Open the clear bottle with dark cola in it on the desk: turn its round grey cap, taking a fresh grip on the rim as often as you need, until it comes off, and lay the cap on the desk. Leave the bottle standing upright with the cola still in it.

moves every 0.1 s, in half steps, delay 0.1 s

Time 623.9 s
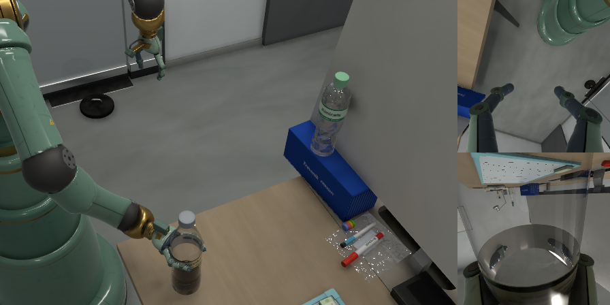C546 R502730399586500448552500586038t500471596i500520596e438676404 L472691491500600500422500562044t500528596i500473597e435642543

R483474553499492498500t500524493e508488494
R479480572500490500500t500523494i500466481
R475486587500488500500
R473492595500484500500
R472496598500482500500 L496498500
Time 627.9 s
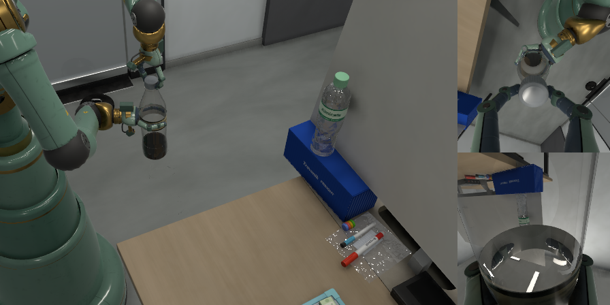C546 R478726491600500507493500600033t500474595i500518595e437695433 L472699491500600500421500561024t500517596i500483596e435647541

L496498502500396500500
L496496502500390500500e496514502
L498496501500390500500
L498498501500390500500
L496496500500392500500
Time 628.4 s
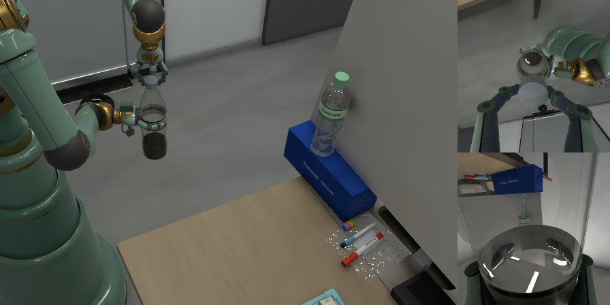C546 R478726491600500508492500600033t500474595i500518595e437695433 L472699491500600500403500475024t500517596i500482596e435649541

L496496500500392500500
L496498502500390500500
L498498501500390500500
L498496501500392500500
L496496500500392500500
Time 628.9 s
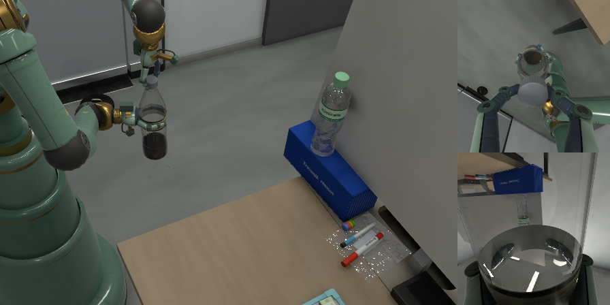C546 R478726491600500507493500600033t500474595i500518595e437695433 L472699491500600500471500404024t500517596i500482596e434651541

L496498500500392500500
L496496502500392500500
L496496502500392500500e496518497
L498498501500390500500
L497498499500390500500
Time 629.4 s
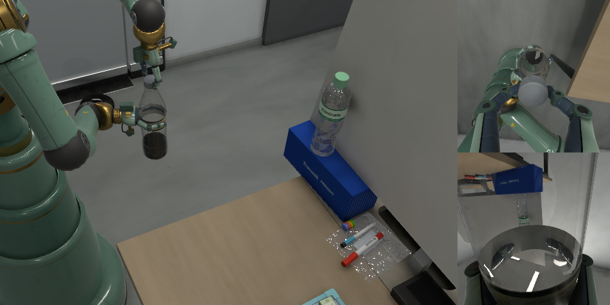C546 R478726491600499507493500600033t500474595i500518595e437695433 L472699491500600500565500424024t500517596i500482596e433654541

L496496500500392500500
L496496500500392500500
L496496502500392500500
L496498502501392502500
L498496501498390501500
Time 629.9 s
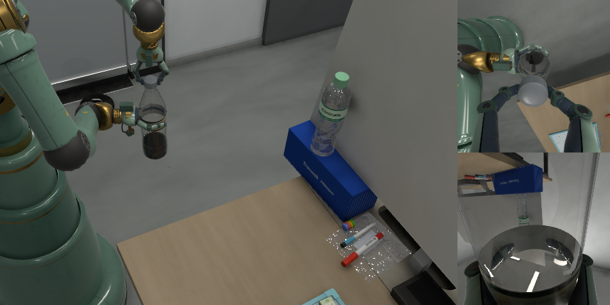C546 R478726491600499507493500600033t500474595i500518595e437695433 L472699491500600500600500505024t500517596i500482596e432658540

L497496499500390500500
L496496500500392500500e493522490
L496496502500392500500
L498498501500392500500t500479490i500531483e498504496
L497498499500392500500t500492498i500512497
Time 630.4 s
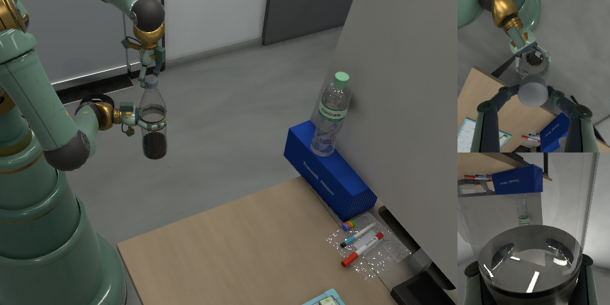C546 R478726491600500507493500600033t500474595i500518595e437695433 L472698491500600500539500592024t500517596i500482596e431663538

L497496499498398501500t500501500i500499500
L496496500498436501500t500503500i500497500
Rt500524493i500467482 L496498502500484500500t500504500i500495500
L496498502500542500500t500506500i500493500
L496498502500586500500t500506500i500495500
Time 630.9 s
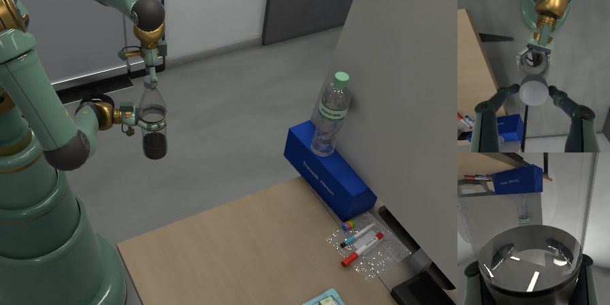C546 R478726491600500507493500600033t500474595i500518595e437695433 L472698490500600500473500596030t500521596i500479597e430664538

L498498501499604498500t500504500
L498498501499608498500t500501500
L496498502500608500500
L496500502500608500500
L496500502499608498500
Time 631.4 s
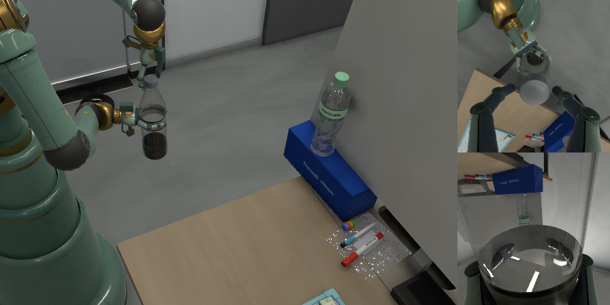C546 R478726491600499507493500600033t500474595i500518595e437695433 L472698490500600500560501580040t500526596i500475597e432659540

L496498502499608498500
L497496499499608498500
L497498499500608500500
L496498502500610500500
L496498502499610498500
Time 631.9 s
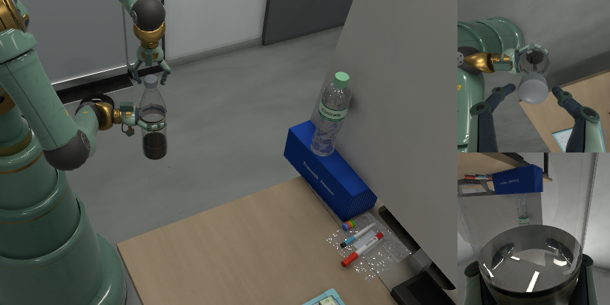C546 R478726491600499507493500600033t500474595i500518595e437695433 L472698490500600499600500492040t500526596i500475597e433655541

L496498502499608498500
L496498502499608498500t500495500i500505500
L497498499499608498500
L497500499500600500500t500495500i500505500
L496498502500564500500t500495500i500505500
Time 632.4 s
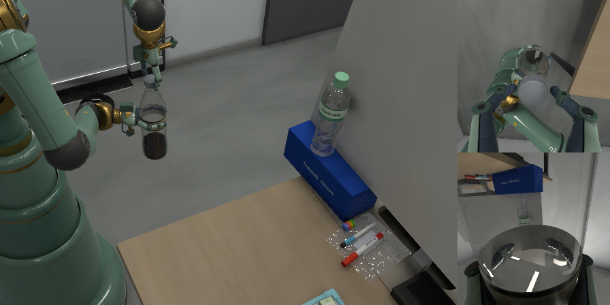C546 R478726491600499507493500600033t500474595i500518595e437695433 L472698490500600499545500411034t500522596i500477597e434651541

L496498502t500495500i500505500
Lt500495500i500505500
L498498501500492500500t500494499i500509498
L496498502500456500500t500484493i500525489
L496498502500416500500t500475486i500536477
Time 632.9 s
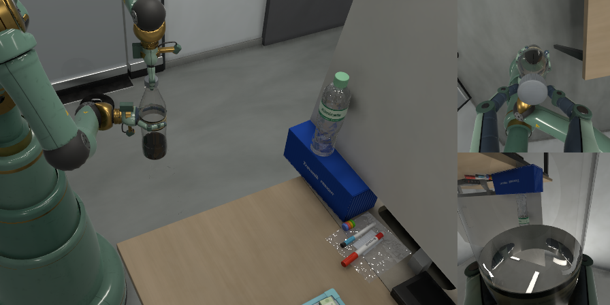C546 R478726491600500507493500600033t500474595i500518595e437695433 L472698491499600500521500402027t500518597i500480597e434650541

L496498502502396499500t500473484i500537474e496518497
L497498499502392499500i500538474
L497498499500390500500
L496496502500390500500
L496498502500392500500
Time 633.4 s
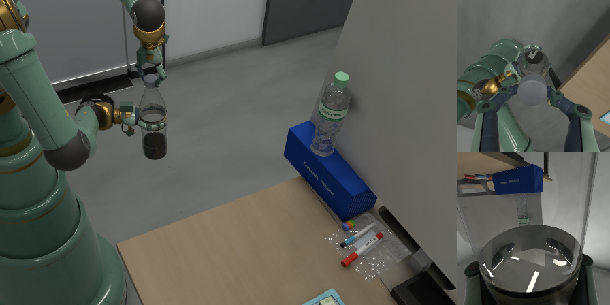C546 R478726491600500507493500600033t500474595i500518595e437695433 L472698490500600500590500456023t500516595i500482596e434654541

L496498502500392500500
L496498502500392500500
L498496501500392500500
L497496499500390500500
L496496500498390501500
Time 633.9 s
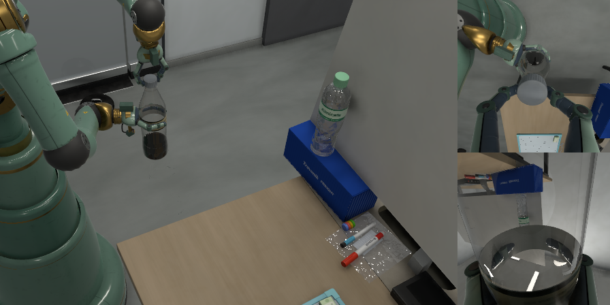C546 R478726491600499507493500600033t500474595i500518595e437695433 L472698491500600500585500553023t500516595i500482596e433657540

L496494500498392501500
L496494502501392502500
L496496502501392502500e495520489
L498496501500398500500
L497496499500436500500
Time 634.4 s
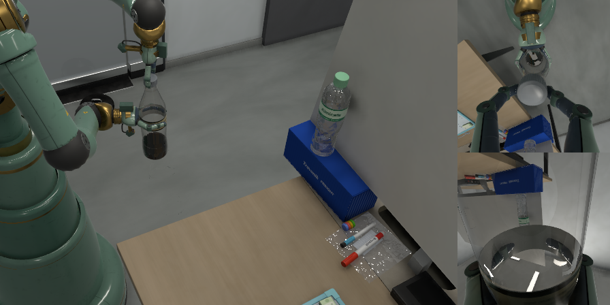C546 R478726491600499507493500600033t500474595i500518595e437695433 L472697491499600500500500600023t500516595i500482596e431662539

hold
hold
L496498502499500498500
hold
L496498502500500500500
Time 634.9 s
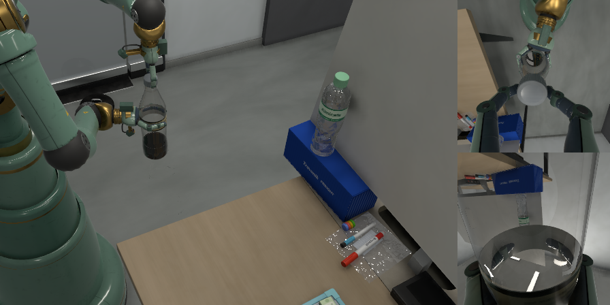C546 R478726491600499507493500600033t500474595i500518595e437695433 L472697490500600500472500596023t500516595i500482596e431663538

Lt500480491i500532483
L497502499t500493498i500512497
Lt500501500i500499500
Lt500503500i500497500
L496496502t500504500i500495500
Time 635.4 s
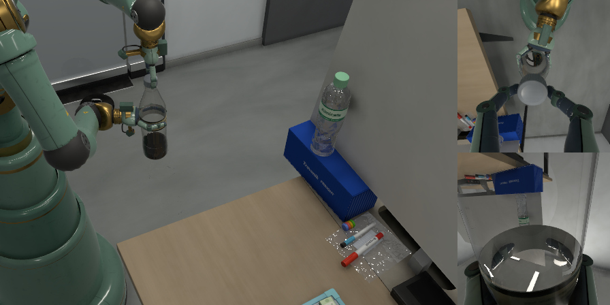C546 R478726491600499507493500600033t500474595i500518595e437695433 L472697490500600500472500596026t500518596i500481597e431663538

L496486502t500512500i500488500
R497498499 L495472504t500513500i500490500
R500498491500502500500 L489460510t500509500i500493500
R503498479500506500500 L481452520t500503500i500498500
R508496465500508500500 L473454531e498478541
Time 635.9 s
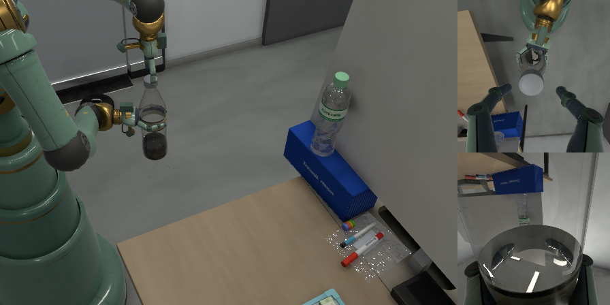C546 R478726490600500507493500600033t500474595i500518595e437695433 L471692491500600500472500596050t500531596i500470597e431661539

R511496453500510500500 L466466541t500499500e495470554
R513498440500514500500 L469480537e491472551
R516498428500516500500 L475490527e491484536
R519496415500518500500 L485494514
R520496408500520500500
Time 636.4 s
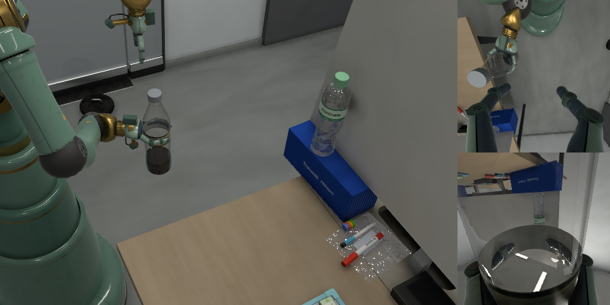C546 R482726476600499496504500600033t500474595i500518595e437692425 L464685500500600500472500596050t500531596i500470597e430656551

R524496406500522500500
R524496406501522502500
R523496405500520500500
R523494405500520500500e509466464 L496500502
R521494405500520500500
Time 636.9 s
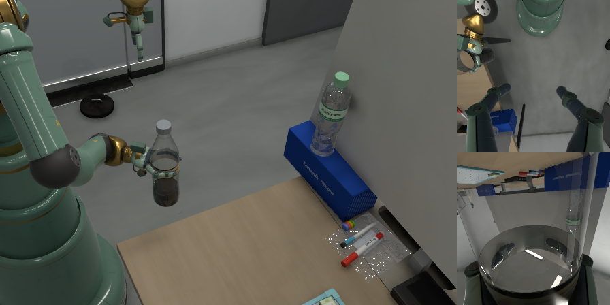C546 R489725450597500477523500597033t500474595i500518595e437684413 L464684500500600500472500596050t500531596i500470597e429655552

R524496406500520500500
R523496405500518500500
R523496405500518500500
R521498405501518502500
R522500407501516502500i500467483
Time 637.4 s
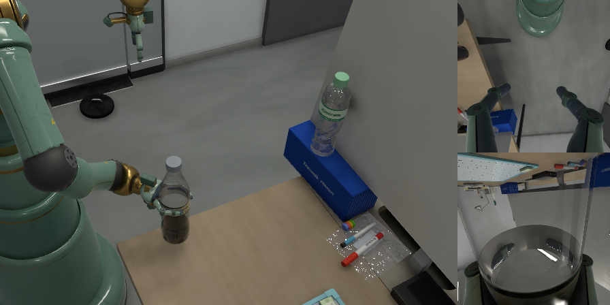C546 R496725423592500460540500592033t500474595i500518595e438676405 L464685500500600500472500596050t500531596i500470597e429656552

R520504417500514500500
R516508428500512500500
R512512443500510500500
R509518458
R504520476500502500500
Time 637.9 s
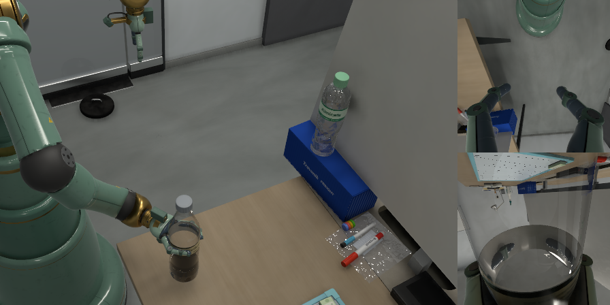C546 R501726403586500450550500586033t500474595i500518595e438673403 L464685500500600500472500596050t500531596i500470597e429656552

R500516491t500518495i500474489
R497510499t500506499i500490498
R497504499t500499500i500501500
R498500501t500498500i500503500
R496500502t500497500i500504500
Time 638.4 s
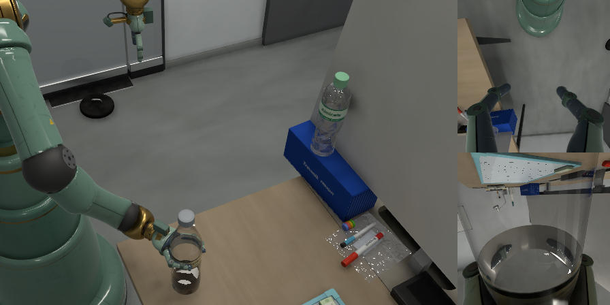C546 R502731398586500448552500586037t500472595i500520596e438676405 L464685500500600500472500596050t500531596i500470597e429656552

Rt500486501i500520501
Rt500481500i500527499
Rt500485500i500526498
Rt500496500i500510499
Rt500503501i500499501
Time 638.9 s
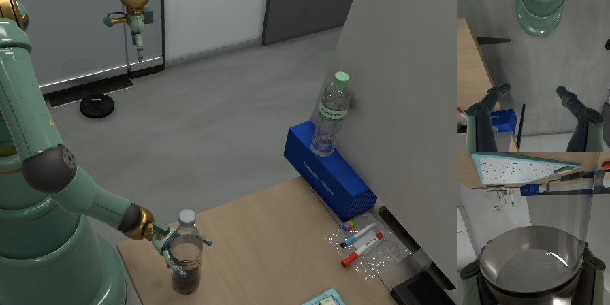C546 R502731398586500448552500586081t500453596i500545596e437676405 L464685500500600500472500596050t500531596i500470597e429656552

Ri500495501
Ri500496501
hold
hold
hold
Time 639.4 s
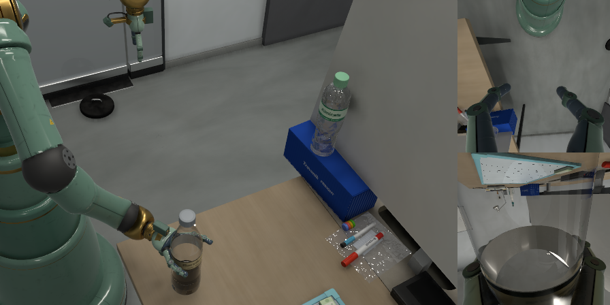C546 R502731398586500448552500586077t500456596i500544597e437676405 L464685500500600500472500596050t500531596i500470597e429656552

hold
R495492503
R491484504
R489476505504504503500
R490470507512510507500
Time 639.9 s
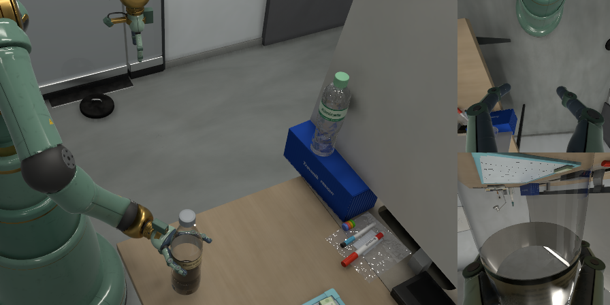C546 R501730399586500448552500586077t500456596i500543597e437675404 L464685500500600500472500596050t500531596i500470597e429656552

R490466507519516511500e514458478
R488468508520520515500
R490470507523522516500
R490470507523520516500i500499500
R492470506523520516500t500511500i500488500
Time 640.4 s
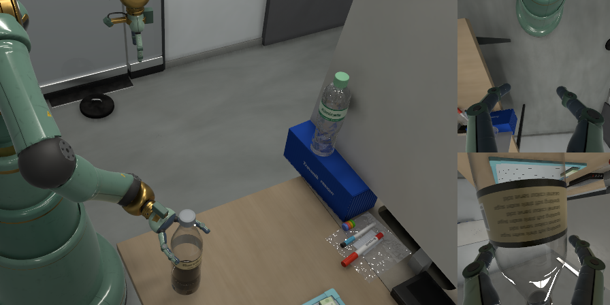C546 R499723400576519438564493576076t500456596i500543597e440665398 L464685500500600500472500596050t500531596i500470597e429656552

R494470505523522516500
R494470505523522516500t500510500i500489500
R494470505524520517500t500506500i500496500
R495472503524520517500i500499500
R496472502523520516500i500487499
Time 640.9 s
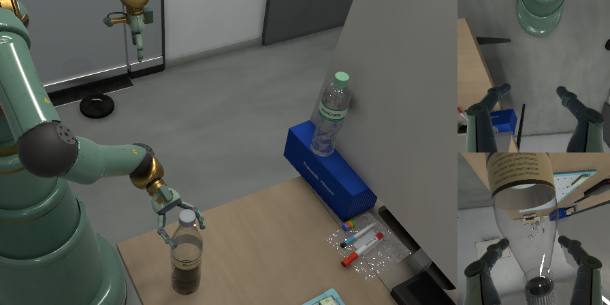C546 R497716401560541431578489562054t500467597i500532597e443654395 L464685500500600500472500596050t500531596i500470597e429656552

R496472502523522516500t500498500i500497500
R496474502523522516500t500501500i500499500
R498474501523522516500
R498474501523520516500
R498474501523520516500
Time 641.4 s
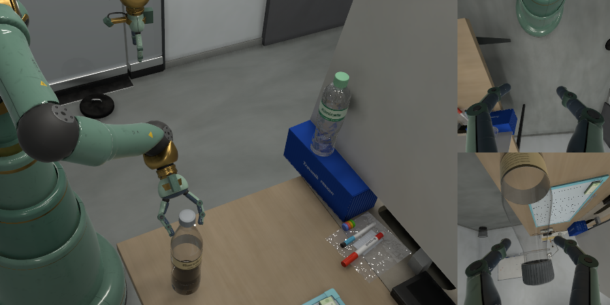C546 R497710402536566434591491541047t500470597i500528597e445644394 L464685500500600500472500596050t500531596i500470597e429656552

R500474500523522516500
R500476500523522516500
R499478498523520516500
R499484498517514512500
hold
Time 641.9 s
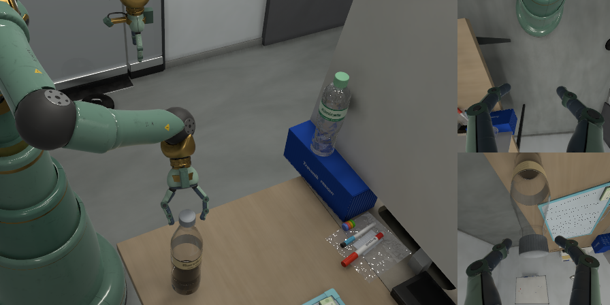C546 R497704402513583446598499521047t500471597i500528597e445637394 L464685500500600500472500596050t500531596i500470597e429656552

R496496502
hold
hold
hold
hold
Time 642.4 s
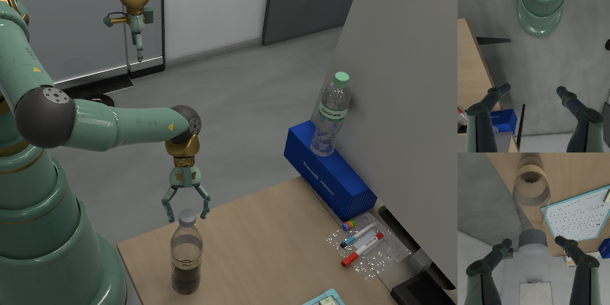C546 R497703402510585448598500518047t500471597i500528597e445637394 L464685500500600500472500596050t500531596i500470597e429656552

R496498500
hold
R496498500
hold
hold
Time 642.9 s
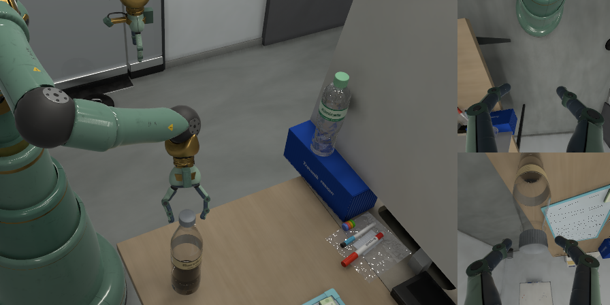C546 R497703402510585448598500518047t500471597i500528597e445637394 L464685500500600500472500596050t500531596i500470597e429656552

Rt500504500i500495500
hold
Ri500495500
Rt500505500i500495500
Rt500505500i500495500
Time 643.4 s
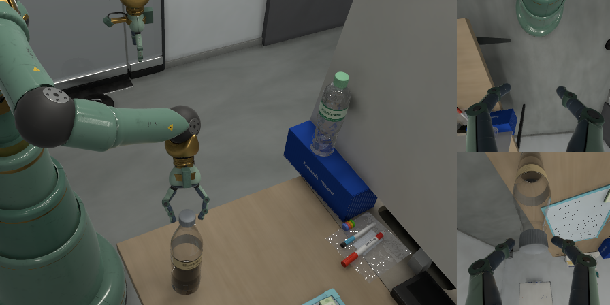C546 R497703402510585448598500518039t500474597i500524597e445637394 L464685500500600500472500596050t500531596i500470597e429656552

Rt500505500i500495500
Rt500506500i500495500
Rt500506500i500495500
Rt500502499i500498499
Rt500509497i500486495
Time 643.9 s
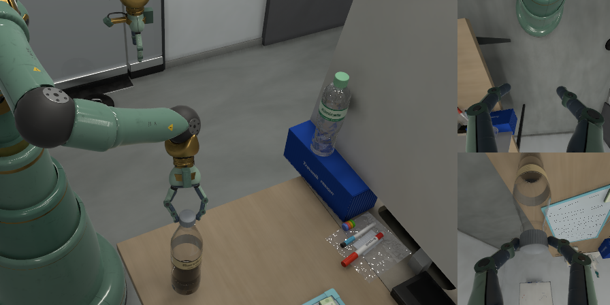C546 R497703402510585448598500518028t500481597i500519597e445637394 L464685500500600500472500596050t500531596i500470597e429656552

Rt500516493i500475489
Rt500520491i500471485
Ri500472487
Rt500519492i500472486
hold
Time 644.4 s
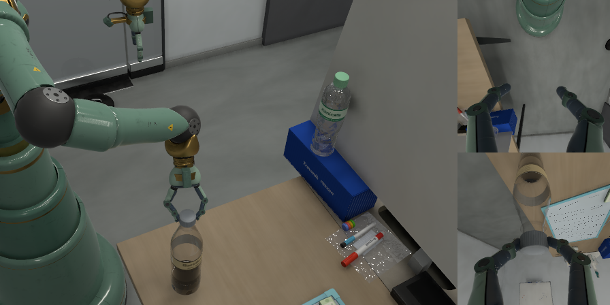C546 R497703402510585448598500518024t500482596i500517596e445637394 L464685500500600500472500596050t500531596i500470597e429656552

hold
hold
hold
hold
R498490501
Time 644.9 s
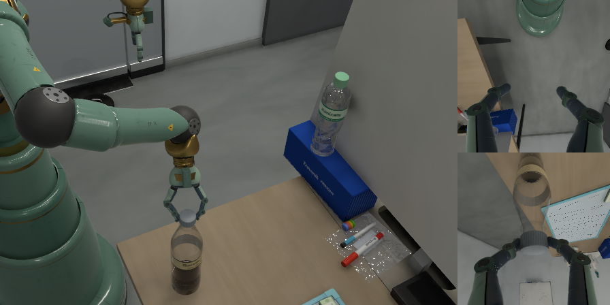C546 R497703402510585448598500518024t500483596i500518596e445637394 L464685500500600500472500596050t500531596i500470597e429656552

R498482501
R496476500
R496474500
R496482502
hold
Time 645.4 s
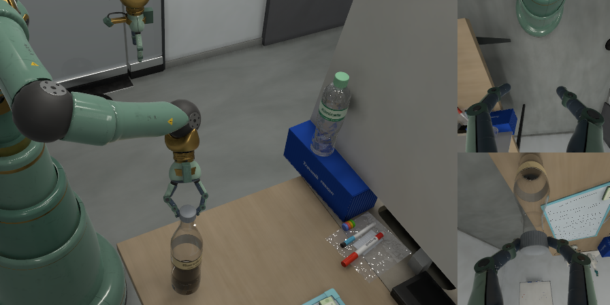C546 R497699402510585448598500518024t500483596i500518596e445633394 L464685500500600500472500596050t500531596i500470597e429656552

hold
R495498503
R487496511
R477496522
R470500534
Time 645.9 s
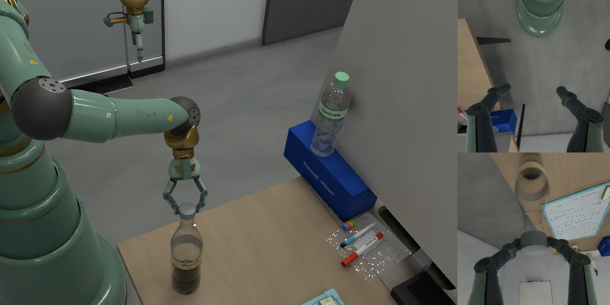C546 R496698403510585448598500518024t500483596i500518596e445632394 L464685500500600500472500596050t500531596i500470597e429656552

R464506544
R460522550
R456542552500498500500
R462564545
R470580534500498500500
